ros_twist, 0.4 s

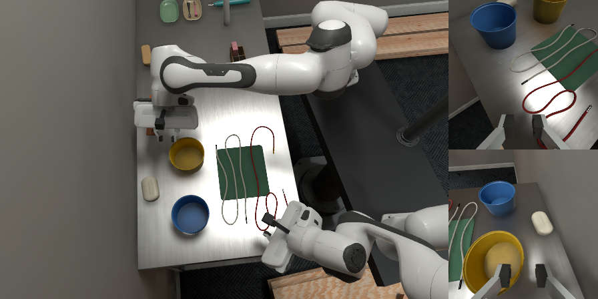R 757 -120 134, 23 74 -63, 96 -29 0, 30. L 516 235 95, 49 -48 -73, -70 -72 0, 22. Camera 674 347 1087, -8 -37 -93, -97 25 -1

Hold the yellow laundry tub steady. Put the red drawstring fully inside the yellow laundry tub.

right_twist: {linear: {x: 0.011, y: 0.050, z: -0.104}, angular: {x: 0.00, y: 0.00, z: 0.02}}
right_gripper: {position: 0.030}
left_twist: {linear: {x: 0.028, y: -0.030, z: -0.100}, angular: {x: 0.00, y: 0.00, z: 0.00}}
left_gripper: {position: 0.022}
